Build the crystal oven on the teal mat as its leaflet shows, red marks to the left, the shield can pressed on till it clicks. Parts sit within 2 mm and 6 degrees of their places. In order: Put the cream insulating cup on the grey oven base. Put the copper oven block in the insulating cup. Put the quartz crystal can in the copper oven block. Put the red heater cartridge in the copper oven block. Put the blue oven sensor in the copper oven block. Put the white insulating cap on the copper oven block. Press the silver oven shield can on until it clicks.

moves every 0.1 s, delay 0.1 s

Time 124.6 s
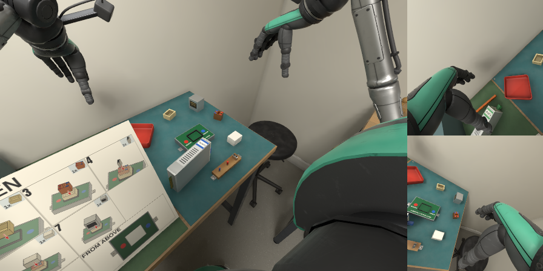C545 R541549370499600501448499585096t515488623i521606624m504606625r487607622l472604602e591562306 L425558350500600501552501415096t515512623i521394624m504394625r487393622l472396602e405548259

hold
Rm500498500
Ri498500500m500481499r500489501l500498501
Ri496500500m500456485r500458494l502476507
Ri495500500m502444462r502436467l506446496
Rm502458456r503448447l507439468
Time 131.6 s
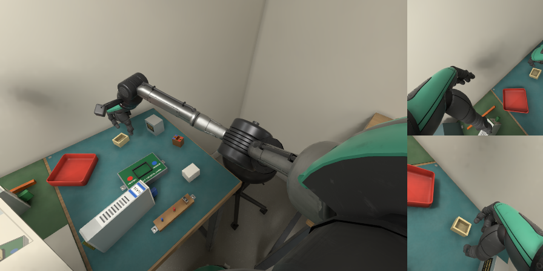C545 R424613369500600499414501551034t515513624i516580625m506544574r490540566l479539559e518572316 L390545322500600501552501415096t515512623i521394624m504394625r487393622l472396602e384546233

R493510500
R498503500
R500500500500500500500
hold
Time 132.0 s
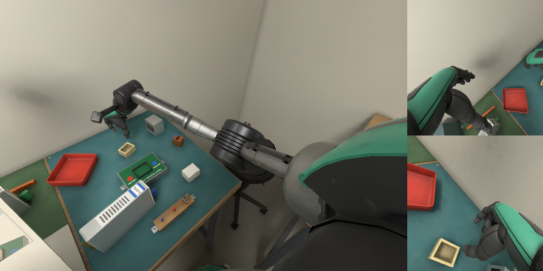C545 R422616369500600500413500550034t515513624i516580625m506544574r490540566l479539559e516572315 L390545322500600501552501415096t515512623i521394624m504394625r487393622l472396602e383546233

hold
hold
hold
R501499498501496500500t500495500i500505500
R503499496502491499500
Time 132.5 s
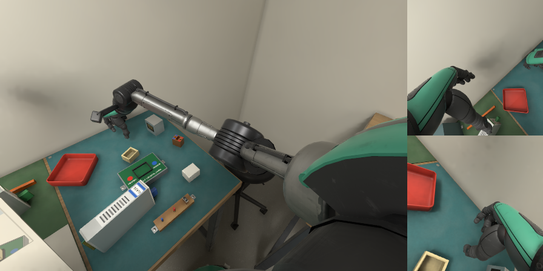C545 R422616369500600500413500550034t515513624i516580625m506544574r490540566l479539559e516572315 L390545322500600501552501415096t515512623i521394624m504394625r487393622l472396602e384546233

R504499494503486499500
R505499492503483499500
R506499492504481499500
R506499491504481499500i499501500
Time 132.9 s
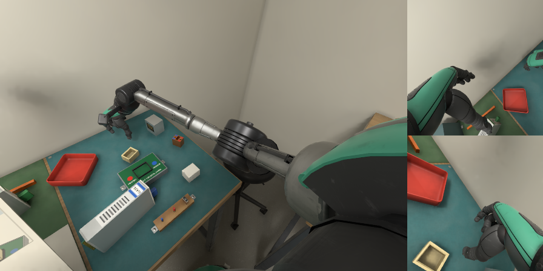C545 R423616367501600504406500534041t515509624i516585625m506544574r490540566l479539559e518572316 L390545322500600501552501415096t515512623i521394624m504394625r487393622l472396602e384546233

R506498491504481499500
R506499492504481499500
R506498492505481500500
R507499492505481500500
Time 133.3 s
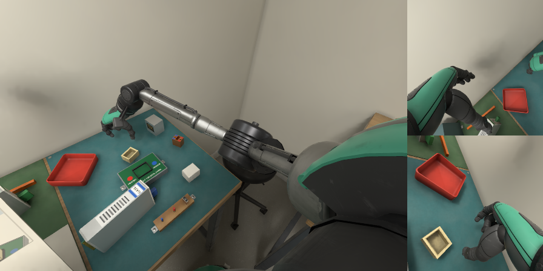C545 R425615364500599511400500508042t515508624i515586625m506544574r490540566l479539559e521573317 L390545322500600501552501415096t515512623i521394624m504394625r487393622l472396602e384546233

R507499492504481500500
R506499491504481500500
R506498492504482501500
R507499492504482501500
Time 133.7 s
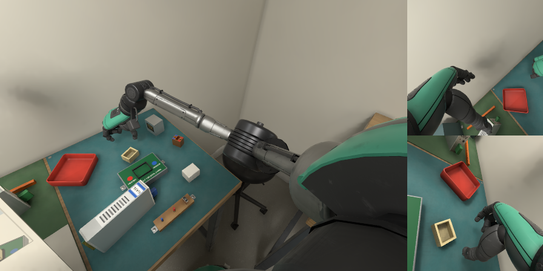C545 R428615360496598519403500477042t515508624i515586625m506544574r490540566l479539559e525574317 L390545322500600501552501415096t515512623i521394624m504394625r487393622l472396602e384546233

R507499492503481502500
R507499491503481502500
R506499492504481502500
R507500492504481502500
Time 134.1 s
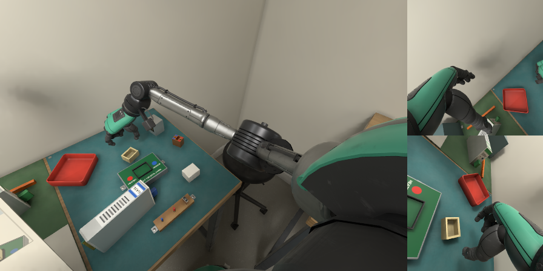C545 R430614357489597522410499456042t515508624i515586625m506544574r490540566l479539559e527574318 L390545322500600501552501415096t515512623i521394624m504394625r487393622l472396602e384546233

R507499492503481503500
R507499492503481503500
R506500493503481503500
R507501493503481503500
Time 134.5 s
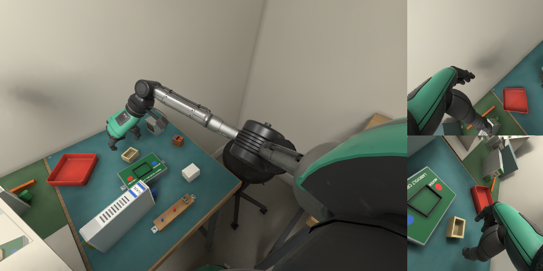C545 R432614354479595523426500433042t515508624i515586625m506544574r490540566l479539559e528574318 L390545322500600501552501415096t515512623i521394624m504394625r487393622l472396602e384546233

R507501493502481504500
R507502494502482503500
R505504496502486503500
R503505497501491502500
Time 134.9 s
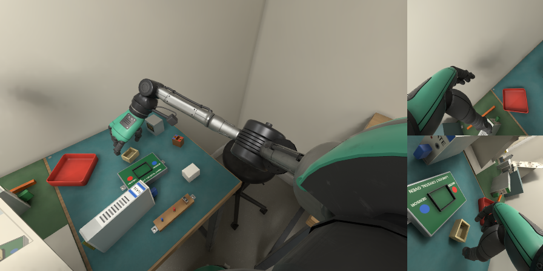C545 R435615351468593520448500415042t515508624i515586625m506544574r490540566l479539559e528574318 L390545322500600501552501415096t515512623i521394624m504394625r487393622l472396602e384546233

R501504498500495501500
hold
hold
hold
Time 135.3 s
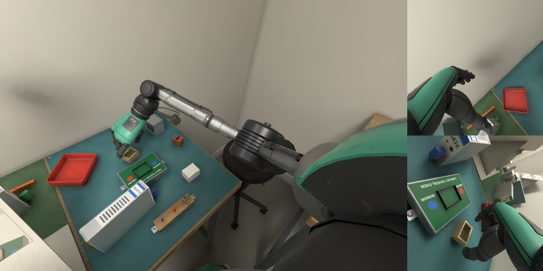C545 R435616351465592518454500411042t515508624i515586625m506544574r490540566l479539559e528574318 L390545322500600501552501415096t515512623i521394624m504394625r487393622l472396602e384546233

R499508500501501499500
R498516499501501498500
R499517499
R500512500
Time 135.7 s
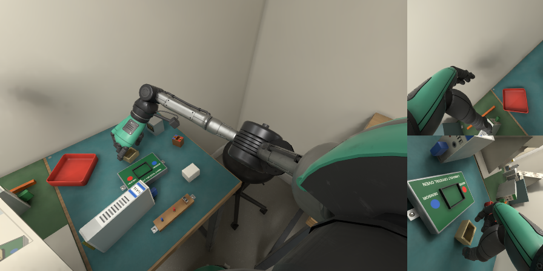C545 R435620350467592519453501412042t515508624i515586625m506544574r490540566l479539559e527575317 L390545322500600501552501415096t515512623i521394624m504394625r487393622l472396602e384546233

R500507500
hold
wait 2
Rt500505500i501494500
hold
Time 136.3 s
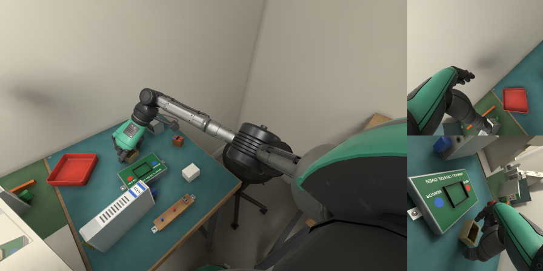C545 R435623350467592519453501412042t515508624i515586625m506544574r490540566l479539559e526575317 L390545322500600501552501415096t515512623i521394624m504394625r487393622l472396602e384546233

Ri500495500
Rt500503500i500495500
Rt500503500i500495500
Rt500503500i500495500
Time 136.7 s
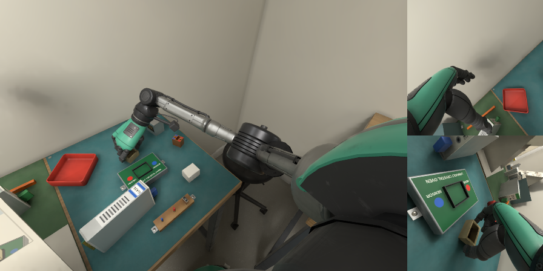C545 R435623350467592519453501412034t515513624i515579625m506544574r490540566l479539559e526575317 L390545322500600501552501415096t515512623i521394624m504394625r487393622l472396602e384546233

Rt500504500i500495500
Rt500504500i500495500
Rt500499500i499500500
Rt500506499i500494499r500500499
Rt501513498i501488498m500500497r500500497l500500498
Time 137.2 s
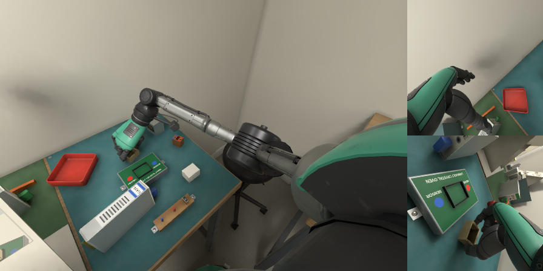C545 R435623350467592519453501412029t515515624i515575625m506544574r490540566l479539559e526575317 L390545322500600501552501415096t515512623i521394624m504394625r487393622l472396602e384546233

Rt501518497i502483496l501500497
R502496498500501500500m500500497r500500497e506498502
R504489495500503500500t501518497i502482496m500500497r500500497l501501497
R512482488500508500500m500500497
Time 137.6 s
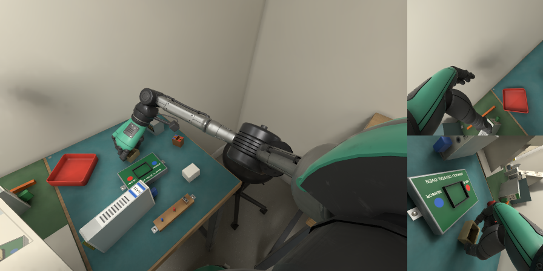C545 R435622350467592519453501412026t515517624i515573625m506544571r490540563l479539557e527575317 L390545322500600501552501415096t515512623i521394624m504394625r487393622l472396602e384546233

R523479475499514500500m500500497r500500497l500500498
R532478467499518501500m500500497r500500497l500500498
R534480463500518501500
R528488469500515501500m500500497r500501497l500501498
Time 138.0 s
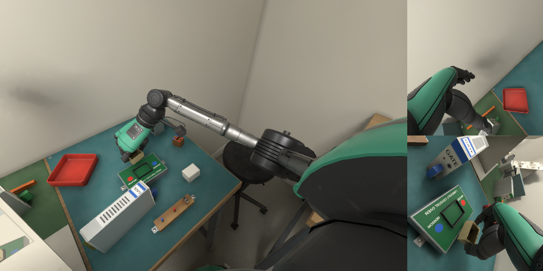C545 R443615342470592524438501422026t515517624i515573625m506544567r490540560l479539554e544580315 L390546322500600501552501415096t515512623i521394624m504394625r487393622l472396602e384546233

R516499480499509500500
R507505491499504500500
R501504498m500501498r500501499l500501499
hold
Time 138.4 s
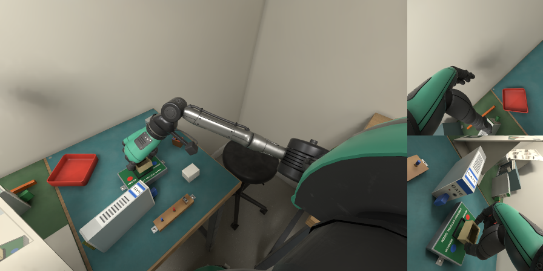C545 R451613333474592529427500432026t515517624i515573625m506544564r490541557l479540552e557582312 L390546322500600501552501415096t515512623i521394624m504394625r487393622l472396602e383546233

hold
Rr499501499l500501499
R500500499
R498502498500500499500
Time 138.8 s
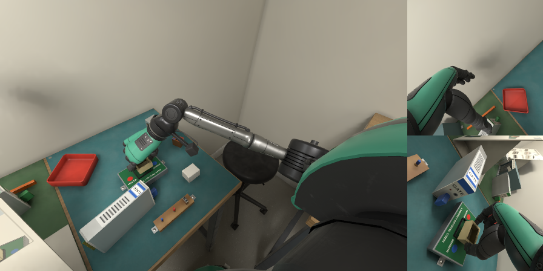C545 R451613333474592528427500432027t515517624i515573625m506545563r490542556l478542551e557582312 L390546322500600501552501415096t515512623i521394624m504394625r487393622l472396602e383546233

R497503497
R497503497500500498500
R498503497
R499503498
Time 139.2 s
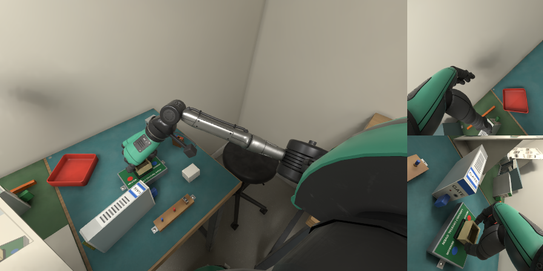C545 R450614332475593528427501432027t515517624i515573625m506545563r490542556l478542551e556582312 L390546322500600501552501415096t515512623i521394624m504394625r487393622l472396602e384546233

R500504499
R500504500
R500505500
R500505500
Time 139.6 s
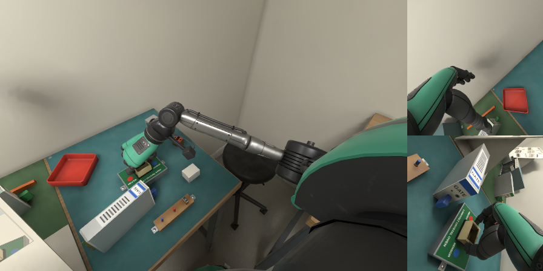C545 R450616332475593528427502432027t515517624i515573625m506545563r490542556l478542551e555583311 L390546322500600501552501415096t515512623i521394624m504394625r487393622l472396602e384546233

R501505500
R500499500
R501498499
hold
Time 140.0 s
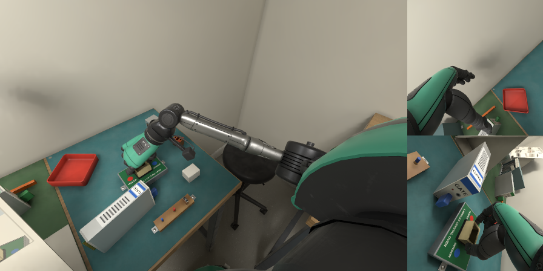C545 R450616332475593528427501432027t514517624i514573625m506545563r490542556l478542551e555583311 L390546322500600501552501415096t515512623i521394624m504394625r487393622l472396602e384546233

hold
hold
hold
hold
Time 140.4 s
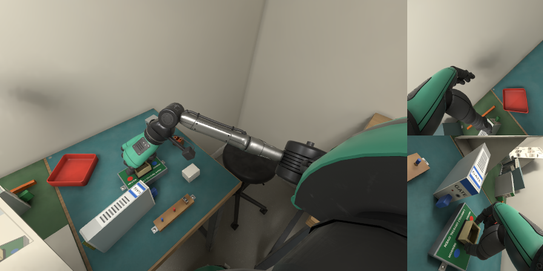C545 R450616332476593528427502432027t515517624i515573625m506545563r490542556l478542551e555583311 L390546322500600501552501415096t515512623i521394624m504394625r487393622l472396602e384546233

R500497500499500500500
R500496500499500499500
R500497500499500499500
hold
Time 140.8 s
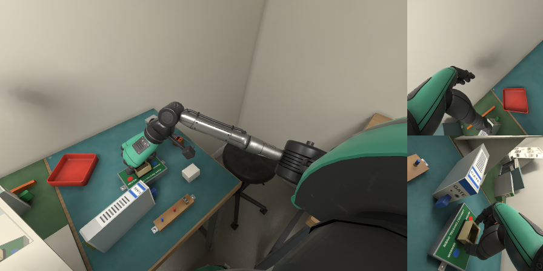C545 R450615332476593528427501432027t515517624i515573625m506545563r490542556l478542551e555582312 L390546322500600501552501415096t515512623i521394624m504394625r487393622l472396602e384546233

R500502500499500500500
R500504500
R500505500
R500505500
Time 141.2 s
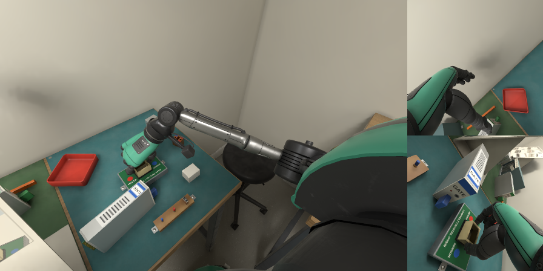C545 R450616332476593527427501432027t514517624i515573625m506545563r490542556l478542551e554583312 L390546322500600501552501415096t515512623i521394624m504394625r487393622l472396602e384546233

hold
R500499500
R500498500
hold
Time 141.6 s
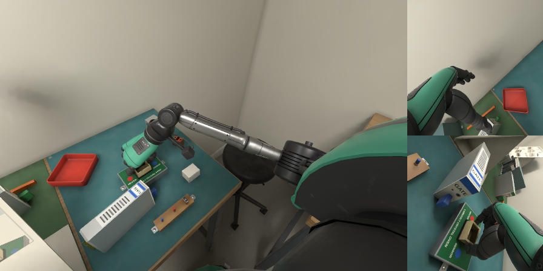C545 R450617332476594526427501432027t515517624i515573625m506545563r490542556l478542551e554583312 L390546322500600501552501415096t515512623i521394624m504394625r487393622l472396602e383546233

hold
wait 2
R501498499t500517497i502485497r500501500
Rt500507499i501493499
Rt500499500i500501500r500499500
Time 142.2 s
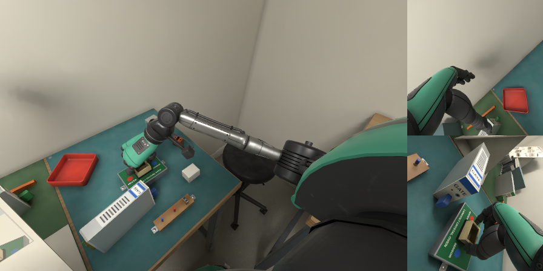C545 R450616332476593527427501432027t514517624i515573625m506545563r490543556l478542551e554583312 L390546322500600501552501415096t515512623i521394624m504394625r487393622l472396602e384546233

Rr500499500
Rt501498500i500501500
Rt500498500i500502500
Rt500496500i500504500
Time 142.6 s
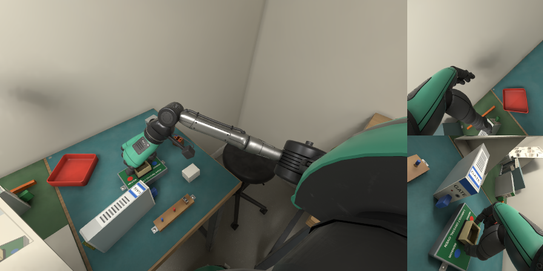C545 R450616332476593527427501432030t515515624i515575625m506545563r490542556l478542551e554583312 L390546322500600501552501415096t515512623i521394624m504394625r487393622l472396602e384546233

R500498501t500495500i500507500m500499505r500499502l501498504
R501493502t500497500m500499506r500499506l500499503
R503487505500499500500m500500506l501498506
R513487518498495498500m500500506l500499503
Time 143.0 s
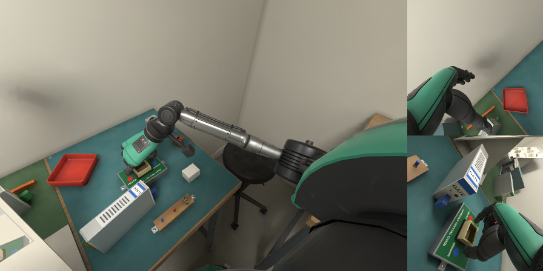C545 R450615333476593526427501432037t514511624i515582625m506544568r490541560l478541554e554582312 L390546322500600501552501415096t515512623i521394624m504394625r487393622l472396602e384546233

R523491533497491497500m500500505r500500502l500500502
R529495542496489497500m500499504r500500502l500500502
R530497544496488497500r500500502
R530498543496488496500m500500501r500500502
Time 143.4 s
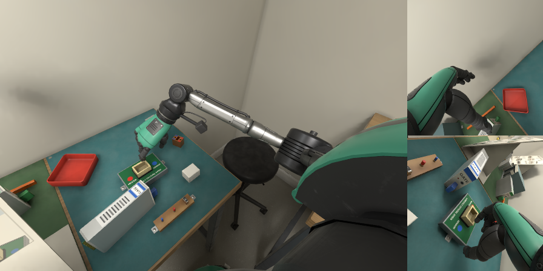C545 R459611345477595520436500423037t515511624i515582625m506543573r490541563l478540557e555578316 L390546322500600501552501415096t515512623i521394624m504394625r487393622l472396602e384546233

R530498543497489495500r500500502l501500501
R529499542497489495500r500500502l501500501
R527501539497489496500
R520505528498492497500l500499501
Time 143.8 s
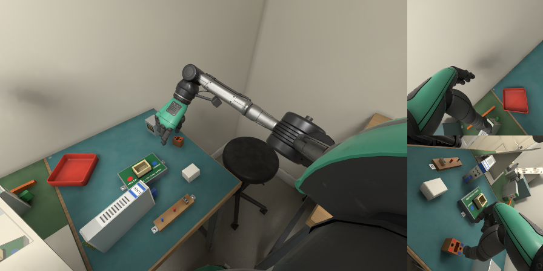C545 R473611364479597510451499413037t515511624i515582625m506544574r490541566l479540559e547569323 L390546322500600501552501415096t515512623i521394624m504394625r487393622l472396602e384546233

R512508517500495497500
R505507507
hold
hold
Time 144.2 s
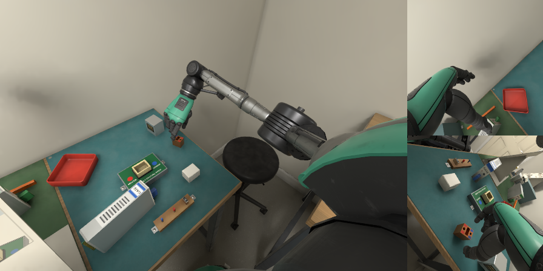C545 R476614369481598509455500410037t515511624i515582625m506544574r490540566l478539559e544567324 L390546322500600501552501415096t515512623i521394624m504394625r487393622l472396602e384546233

R500500499500500500500
R500502499t500503500i500497500
R498508498t500505500i500495500
R496515496
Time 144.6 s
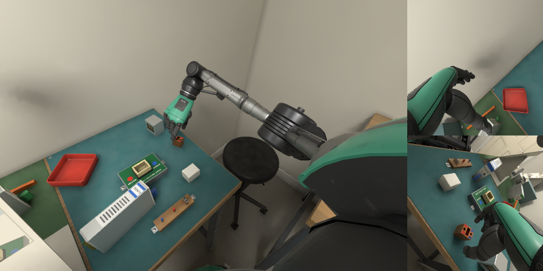C545 R476615368481598509455500410034t515513624i515580625m506544574r490540566l478539559e544567324 L390546322500600501552501415096t515512623i521394624m504394625r487393622l472396602e384546233

R497517496t500504500i500496500
R499513498t500499500i501500500
R500506500501500500500t501504500i501495500r500500499
R500502500t500501500i500499500r500499500
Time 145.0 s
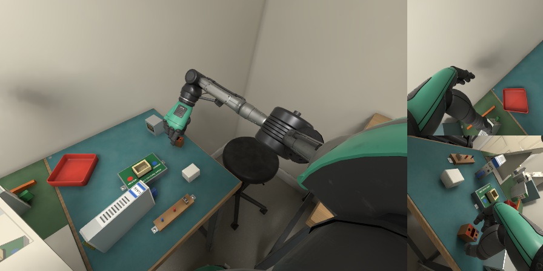C545 R475620367481598509455500411030t515515624i515577625m506544574r490540566l478539559e543569323 L390546322500600501552501415096t515512623i521394624m504394625r487393622l472396602e384546233

Rt500504500i500496500r500499500
Rt500501500i500501500r500500501
Rt500502500i500498500
Rt500504500i500495500
Rt500505500i500495500
Rt500505500i500495500
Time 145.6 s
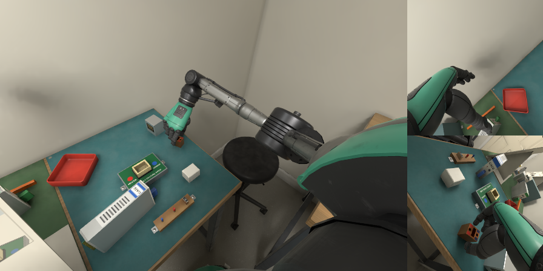C545 R475620368481598510455500410023t515520624i515572625m506544574r490540566l478539559e543569323 L390546322500600501552501415096t515512623i521394624m504394625r487393622l472396602e384546233

Rt500504500i500495500
Rt500504500
Rt500504500i500495500
Rt500505500i500495500
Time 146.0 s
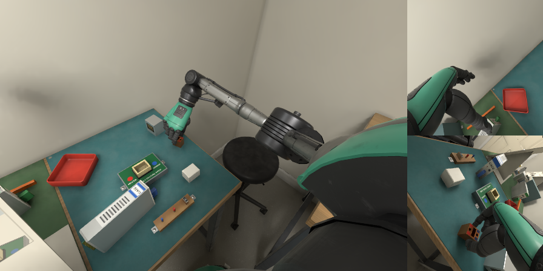C545 R475620368481598510455500410015t515525624i516567626m506544574r490540566l478539559e543569323 L390546322500600501552501415096t515512623i521394624m504394625r487393622l472396602e384546233

Rt500505500i499500500
Rt500501500i500498500
Rt500507498i501490497m500500499r500500498l501500499
Rt501514496i502482495m500500497r500500497l501500497
R500499500500501500500t502520493i504478492
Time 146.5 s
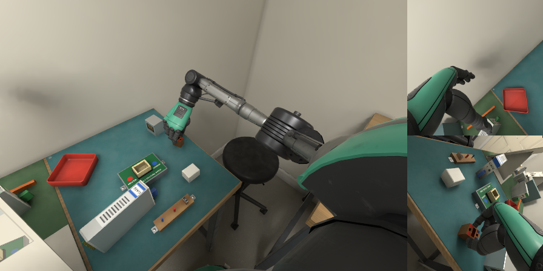C545 R475620368481598510455500410011t515528624i515565626m506544573r490540566l479539559e543569323 L390546322500600501552501415096t515512623i521394624m504394625r487393622l472396602e384546233

R499495499500503500500i504480493m500500497r500500497l501500497
R498490497500507500500t502521494i503480493m500500497r500500497l501501497
R496488493500512500500t502520494m500500497
R493489490500517500500m500500497r500500497l500500498
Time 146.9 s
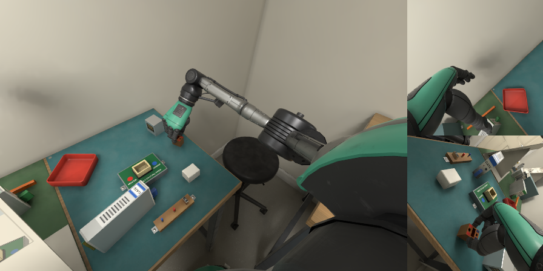C545 R474618367482598511449500414010t515529624i516564625m506544569r490540562l479539555e545570322 L390546322500600501552501415096t515512623i521394624m504394625r487393622l472396602e384546233

R492490487500519500500m500500497l500500498
R491491487500520501500m500500497r500501497l500500498
R491493487500520501500
R490493487500520500500m500500497r500501498l500501499e518504493
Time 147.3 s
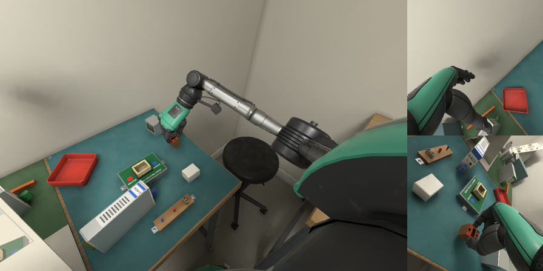C545 R471615362486598516426500433010t515529624i515564625m506544566r490541558l479540552e555574318 L390546322500600501552501415096t515512623i521394624m504394625r487393622l472396602e384546233

R491493487500520500500
R491493487500520500500
R491494487500519501500m500501499r500501499l500501499
R490494487500519500500
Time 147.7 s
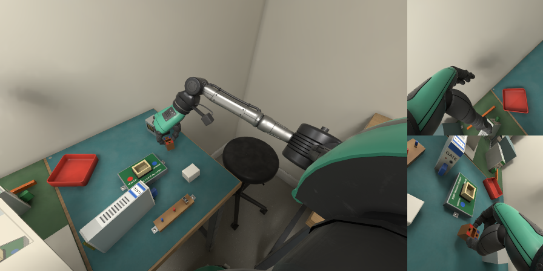C545 R467613357491598518412500453010t515529624i515564625m506544563r490541557l479540552e559575317 L390546322500600501552501415096t515512623i521394624m504394625r487393622l472396602e384546233

R490494487500520500500
R490493487500520500500r499501499
R491493488500520500500
R491494487500520500500
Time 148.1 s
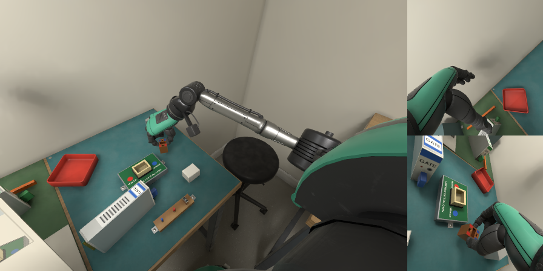C545 R463610352497598520401501483011t515529624i515564625m506545563r490542556l478541551e562577314 L390546322500600501552501415096t515512623i521394624m504394625r487393622l472396602e384546233

R490494487501520501500
R490493487501519501500
R490493487500519500500
R490493487500520500500
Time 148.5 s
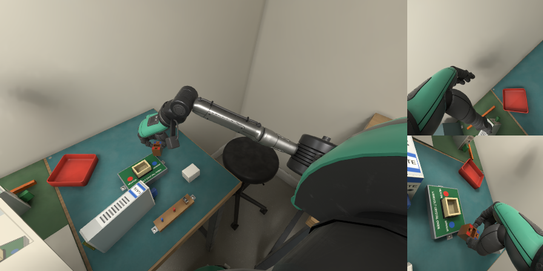C545 R459608347502598521401500510011t515529624i515564625m506545563r490542556l478541551e561580312 L390546322500600501552501415096t515512623i521394624m504394625r487393622l472396602e384546233

R490494488500520500500
R491494488500520500500
R491494487500520499500
R490494487501520499500
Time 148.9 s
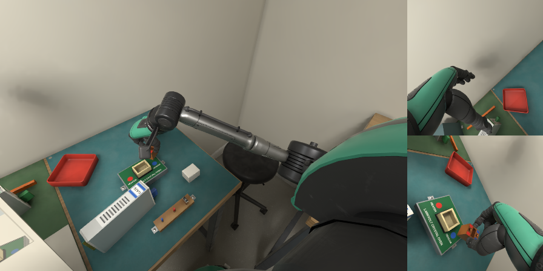C545 R456606342508598519408500538011t515529624i515564625m506545563r490542556l478541551e555584311 L390546322500600501552501415096t515512623i521394624m504394625r487393622l472396602e384546233

R490494488501520500500
R490494487500519500500
R490495487500519500500
R490498488500519500500
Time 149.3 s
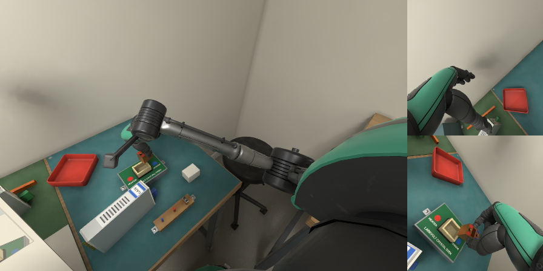C545 R453604337512598516419500559011t515529624i515564625m506545563r490542556l478541551e548586309 L390546322500600501552501415096t515512623i521394624m504394625r487393622l472396602e384546233

R493502491501514500500
R496505494501509499500t501520494r500501499
R499504497500504499500
R500502499
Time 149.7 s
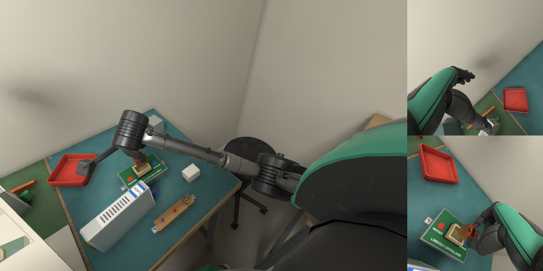C545 R450606334515598514432500573011t515529624i515564625m506545563r490543556l478541551e540589306 L390546322500600501552501415096t515512623i521394624m504394625r487393622l472396602e384546233

hold
R500499500
hold
R500500498
R499502497499500501500
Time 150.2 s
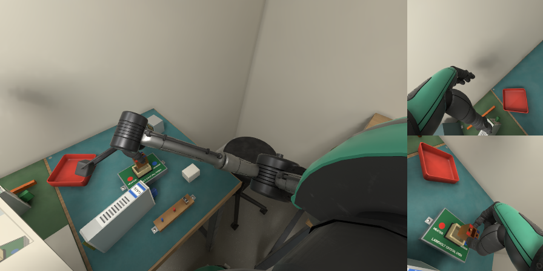C545 R450606334515598514432500573011t515529624i515564625m506545563r490543556l478541551e540589306 L390546322500600501552501415096t515512623i521394624m504394625r487393622l472396602e384546233

R499503496499499501500
R499503497499499501500
R499504497
R500505499
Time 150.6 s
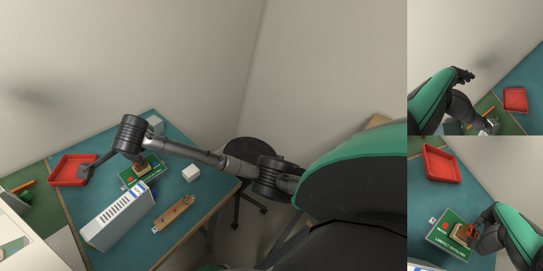C545 R450608333514598513431500572011t515529624i515564625m506545563r490543556l478541551e540589306 L390546322500600501552501415096t515512623i521394624m504394625r487393622l472396602e384546233

R500505499
R500505500
R500505499
R500504499
